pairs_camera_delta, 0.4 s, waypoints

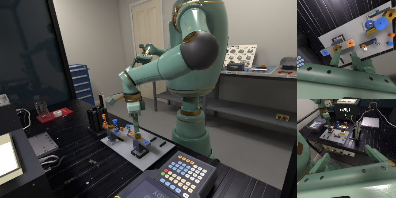R -57 -209 1073, -29 78 -55, -95 -15 28, 110. L -52 117 671, 8 94 33, -13 -32 94, 33. Base. Camera 450, -8 -94 -33

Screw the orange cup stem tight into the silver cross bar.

R: position x=+1 y=+1 z=+0 rotation rx=-0.2 ry=+0.0 rz=+0.0 | L: position x=-7 y=-5 z=+32 rotation rx=-4.1 ry=-46.9 rz=-16.5
